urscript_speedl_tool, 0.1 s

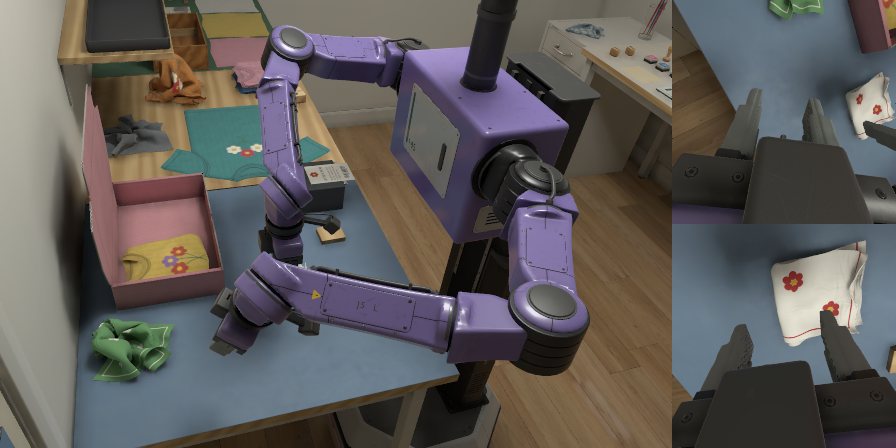R -46 793 778, -1 100 3, -29 -3 96, 67. L -119 709 562, -36 87 33, 30 -22 93, 42. Base. Camera 896, 5 64 76, 100 -7 0

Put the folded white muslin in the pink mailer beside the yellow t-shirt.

speedl(in_tool([0.014, -0.004, 0.009, 0.00, 0.00, 0.26]), a=5) # right
rq_move(73) # right
speedl(in_tool([0.000, 0.000, 0.000, 0.00, 0.00, 0.00]), a=5) # left
rq_move(142) # left
set_base([0.000, 0.000, 0.00])
